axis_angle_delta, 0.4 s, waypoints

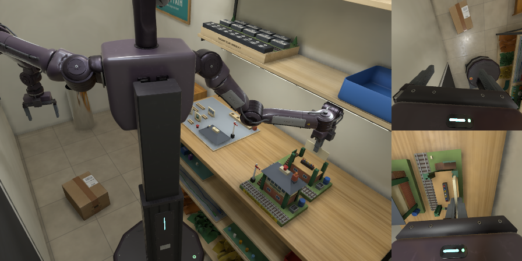R -112 -733 162, -2 0 -100, 32 -95 0, 4. L 436 461 174, 0 0 -100, 0 -100 0, 110. Base. Camera -838 134 941, 76 -28 -59, -31 -95 5

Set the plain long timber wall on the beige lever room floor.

right position: -0.1 -0.1 -0.6; rotation: -0.47 0.74 0.47 1.0; gripper: 0.0
left position: 0.0 0.0 0.0
base: 0.0 0.0 0.0
